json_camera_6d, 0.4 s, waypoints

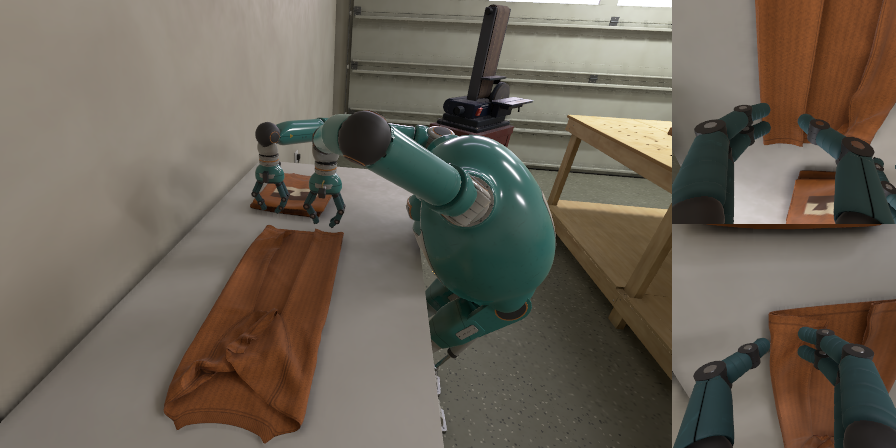R -210 -56 1156, -5 87 49, 99 12 -11, 31, tips 0 -24 145, 12 23 146, -12 23 146. L -33 -12 1030, -4 87 49, -99 -10 11, 30, tips 0 24 145, 12 -23 146, -12 -23 147. Base. Camera 622, 4 -87 -49
{"right": {"position": [-0.210, -0.056, 1.156], "rotation": [0.152, -0.480, 0.864, 0.987, 0.115, -0.109], "gripper": 0.031, "thumb": [0.000, -0.024, 0.145], "index": [0.012, 0.023, 0.146], "middle": [-0.012, 0.023, 0.146]}, "left": {"position": [-0.033, -0.012, 1.030], "rotation": [-0.147, 0.482, -0.864, -0.988, -0.104, 0.111], "gripper": 0.030, "thumb": [0.000, 0.024, 0.145], "index": [0.012, -0.023, 0.146], "middle": [-0.012, -0.023, 0.147]}, "base": [0.000, 0.000, 0.000]}

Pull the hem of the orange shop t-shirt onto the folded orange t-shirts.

{"right": {"position": [-0.211, -0.052, 1.148], "rotation": [0.153, -0.481, 0.863, 0.987, 0.107, -0.116], "gripper": 0.030, "thumb": [0.000, -0.024, 0.145], "index": [0.012, 0.023, 0.146], "middle": [-0.012, 0.023, 0.146]}, "left": {"position": [-0.033, -0.012, 1.030], "rotation": [-0.147, 0.482, -0.864, -0.988, -0.103, 0.111], "gripper": 0.030, "thumb": [0.000, 0.025, 0.146], "index": [0.012, -0.024, 0.147], "middle": [-0.012, -0.022, 0.147]}, "base": [0.001, -0.010, 0.000]}
